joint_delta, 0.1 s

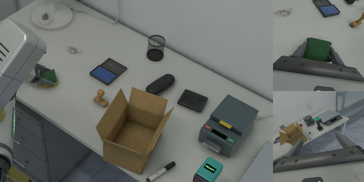R joints -2 38 51 142 -97 85 -1, 361 -320 1078, 86 40 -33, 40 -91 -5, 110. L joints -28 1 74 122 -113 78 -48, 204 512 805, 77 11 -63, 15 -99 0, 73. Torso joints 359. Camera 299 -948 2250, 14 67 -73, 99 -14 6

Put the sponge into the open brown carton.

R502503497503498500505500 L508497490502485500505499
